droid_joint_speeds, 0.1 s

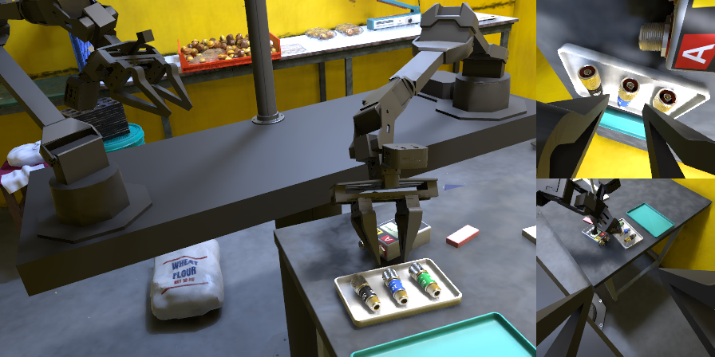R joints 31 -50 139 11 46 149, 262 -317 1059, 53 47 -70, 78 -59 19, 66. L joints 61 61 38 -29 52 60, 466 -94 846, 58 -25 -78, 26 96 -12, 34. Camera 900 -416 1245, -84 30 -45, 38 92 -10

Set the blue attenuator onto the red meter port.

[0.00, 0.00, 0.00, 0.00, 0.00, 0.00, 0.00, -0.03, 0.25, -0.30, 0.03, 0.03, -0.04, 0.48]
